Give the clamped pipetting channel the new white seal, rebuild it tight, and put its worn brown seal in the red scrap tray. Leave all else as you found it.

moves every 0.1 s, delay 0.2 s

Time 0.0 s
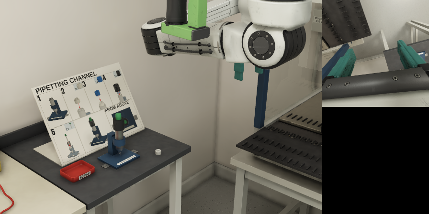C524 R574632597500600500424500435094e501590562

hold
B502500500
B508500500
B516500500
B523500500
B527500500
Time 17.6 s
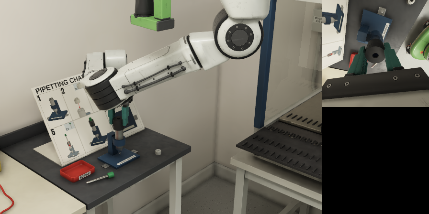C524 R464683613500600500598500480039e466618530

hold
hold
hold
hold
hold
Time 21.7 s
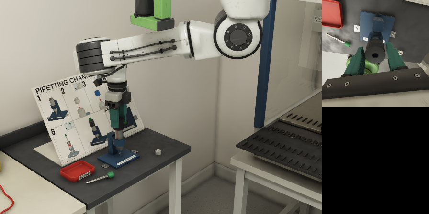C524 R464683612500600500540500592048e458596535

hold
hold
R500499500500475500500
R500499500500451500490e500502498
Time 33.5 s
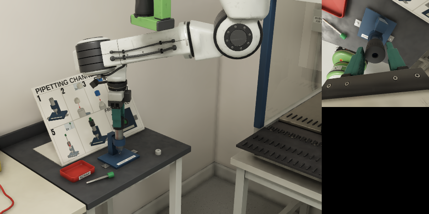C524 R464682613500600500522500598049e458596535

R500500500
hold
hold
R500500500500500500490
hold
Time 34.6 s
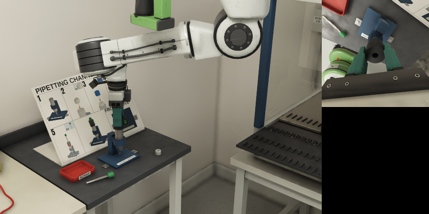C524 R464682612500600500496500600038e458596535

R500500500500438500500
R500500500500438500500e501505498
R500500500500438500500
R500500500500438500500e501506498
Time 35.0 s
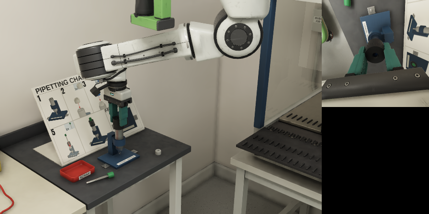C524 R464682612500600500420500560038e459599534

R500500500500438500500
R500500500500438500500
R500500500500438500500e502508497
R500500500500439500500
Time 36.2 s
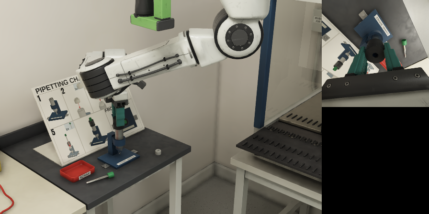C524 R464682612500600500545500410038e462610531

R501500500500441500510e505512499
R501500500500454500500
R501500500500470500500
R500500500500485500500
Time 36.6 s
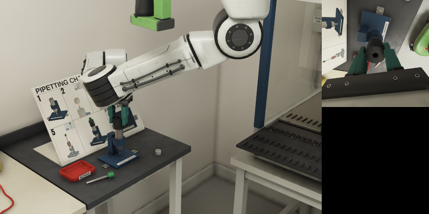C524 R464682612500600500597500474038e464615530

hold
hold
hold
hold
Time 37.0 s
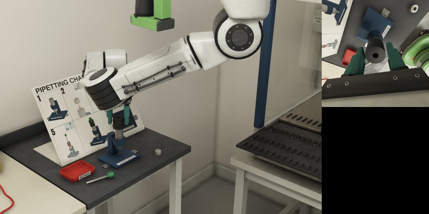C524 R464682612500600500600500493048e465617530

hold
R501499500500525500500e496492501
R501499500500549500500
R500500500500560500500e494486502
R500500500500561500500
R500500500500562500500e494486502
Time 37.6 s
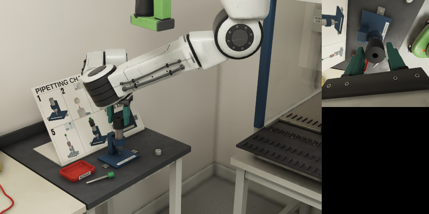C524 R464682612500600500592500460048e464615530

R500500500500562500500
R500499500500562500500
R501499500499562500500e496487503
R500499500499561500500
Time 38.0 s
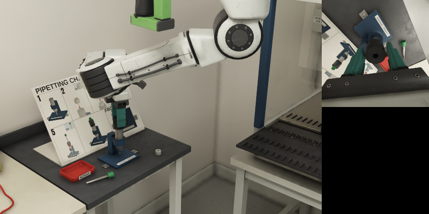C524 R464682613499600500527501404048e462609531

R500500500500561500500
R500500499500562500500e497490501
R500500499500562500500
R500499500500562500500e497489503
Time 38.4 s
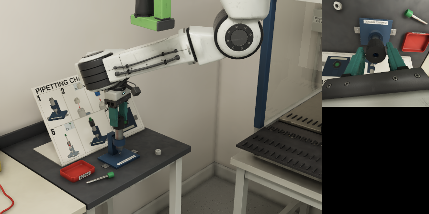C524 R464682613500600500443500418048e460605532

R500500500500561500500
R500499500500561500500
R500499500500562500500e498492503
R500499500500562500500
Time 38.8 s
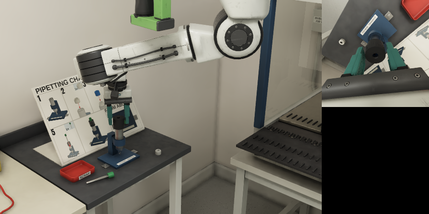C524 R464682612500600500400500493048e459601533

R500500500500562500500
R501500500500561500500e499493503
R500499500500561500500
R500499500500562500500e499493504
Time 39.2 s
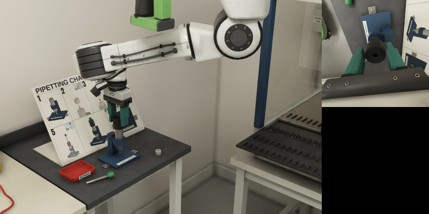C524 R464682612500600500432500574048e459599534

R500500500500559500483
R500500500500546500500
R501500499500530500500
R500500499500515500500
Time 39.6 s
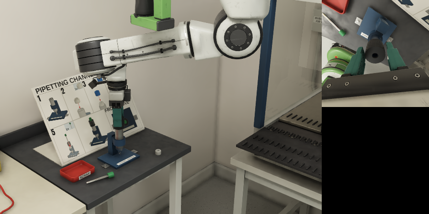C524 R464682613500600500513500599048e458596535

Re499496500
hold
hold
R500499500500500500490
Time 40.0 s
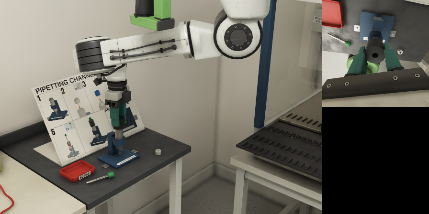C524 R464682612500600500540500592039e458595535

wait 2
R500499500500475500500
R500499500500450500500
R500499500500439500500e501505498
R500499500500439500500
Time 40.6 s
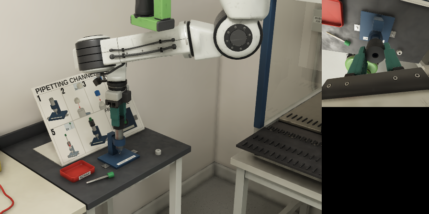C524 R464682612500600500529500596039e458595535

R500499500500438501500e501504499
R500499500500438500500
R500499500500438500500e501505499
R500499499500438500500
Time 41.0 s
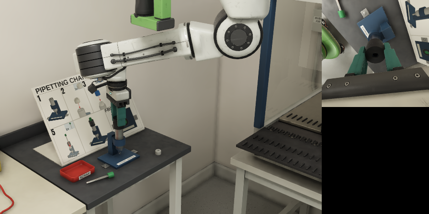C524 R464682613500600500444500583039e459598534

R500498499500438500500e501505498
R500498499500438500500
R500498499500439500500e501505498
R500498499500439500500
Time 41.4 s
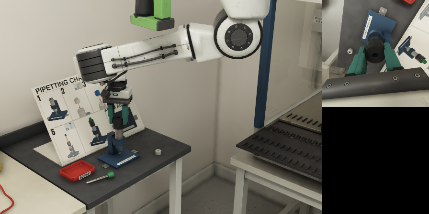C524 R464682613500600500400500508039e459601533

R501498499500438500500
R501498499500438500500e502508498
R501498499500438500500
R501498500500438500500e503508499
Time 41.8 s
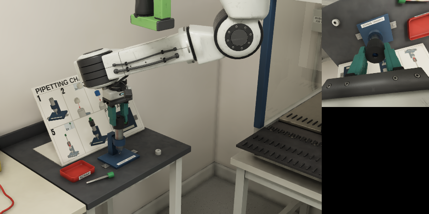C524 R464682613500600500431500428039e460604532

R501498500500438500500
R501498500500438500500e503509498
R501497500500439500500
R501497500500439500500e504510498
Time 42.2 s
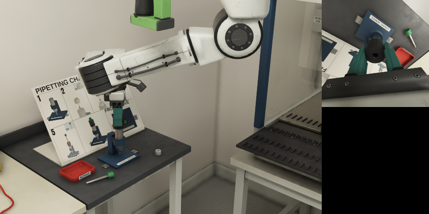C524 R464682612500600500513500401039e461608531

R501497500500438500500
R500498500500441500500e505511498
R500500500500454500500
R500500500500470500500
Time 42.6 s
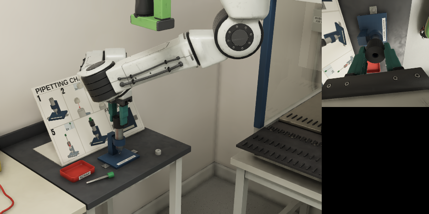C524 R464681613500600500585500447039e463613530

R501500500500485500500
hold
hold
R500489499e496492499
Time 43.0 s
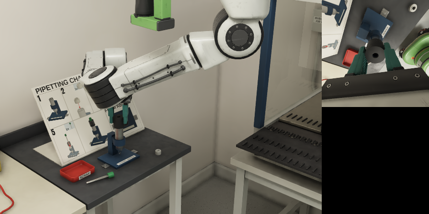C524 R464681613500600500600500493039e465616530

R501478500
R502471502500502500500
R505472506500504500500
R514480518500507500500
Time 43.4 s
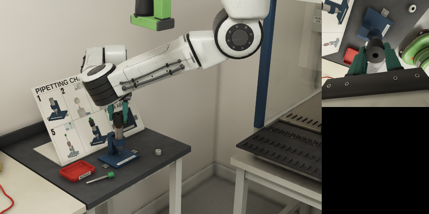C524 R464677612500600500600500494039e464614530

R523493530500511500500e504493531
R528511536500515500500e509499537
R527525535500517500500e514506536
R524537530500519500500e517512532
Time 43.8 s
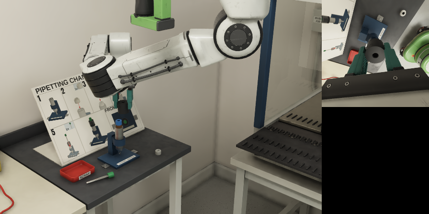C524 R469669619500600500599500484039e463610537

R520544525501520500500e518515527
R515549519501519500500e518517521
R511552514501518500500e519519518
R507553509501517500500e519519514
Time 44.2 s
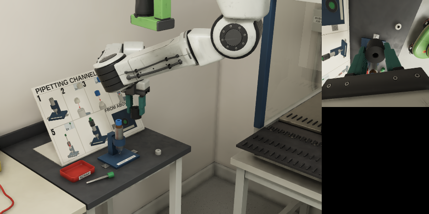C524 R479683632500600500591500458039e470614551

R504550505501515500500
R502542502500510500500
R501532501500506501500
R500520500
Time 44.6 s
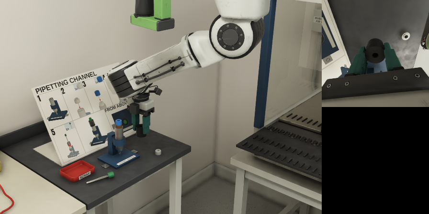C524 R483705637500600500578500437039e478621558

R500511499501501500513
hold
hold
hold
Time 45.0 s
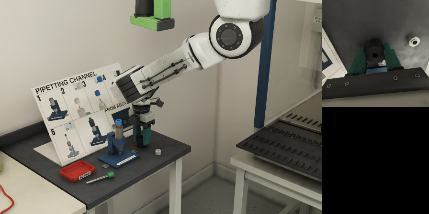C524 R483715637500600500574500433039e483626560

hold
hold
hold
hold
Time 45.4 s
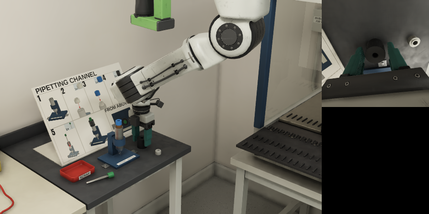C524 R483715637500600500574500433052e483626560

R500487500
R499473500500500500484
R496459496e481482490
R493451490e476478485
R487448482e474478477
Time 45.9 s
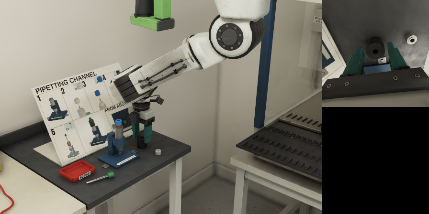C524 R483710637500600501574501433052e480624558

R481451475e475480471
R476457469
R473462465
R473470464
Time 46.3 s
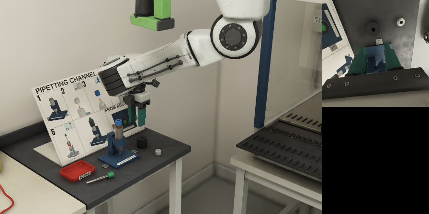C524 R478689630500600501574501433036e470615549

R474479466e486488467
R481494475
R489507486
R496516495
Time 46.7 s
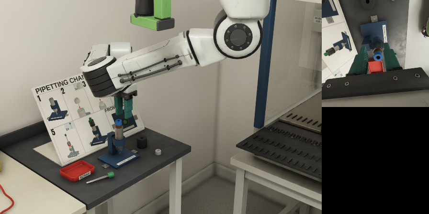C524 R467677616500600501574501433036e463610533

R499517498
R500510500
hold
hold
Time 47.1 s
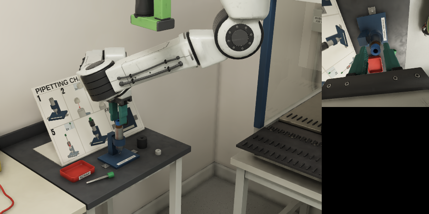C524 R464681612500600500574500433036e463612530

R500500500500500500480
hold
hold
hold
hold
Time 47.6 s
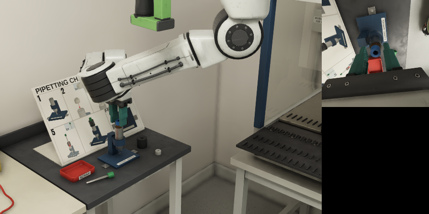C524 R464682612500600500574500433033e463612530

hold
hold
R500499500500500500493
R500499500500500500504
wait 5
R502493501
R505487503
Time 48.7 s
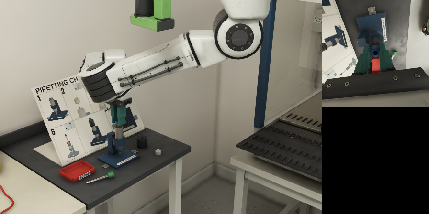C524 R464682612500600500574500433021e463612530

R516492512
R528503522e506501525
R538514530e511506534
R541520532e516511538
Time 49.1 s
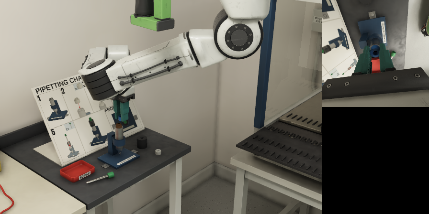C524 R468680616500600500574500433021e463611532

R541526532e520515537
R539528532e522514536
R538533530e525515535
R535537528e528516533
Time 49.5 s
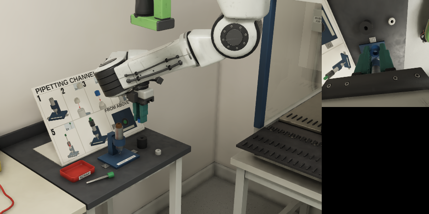C524 R485689629500600500574500433021e469615547

R530542523e529518529
R524545519e530518525
R515541512e525516517
R506534505e518512510
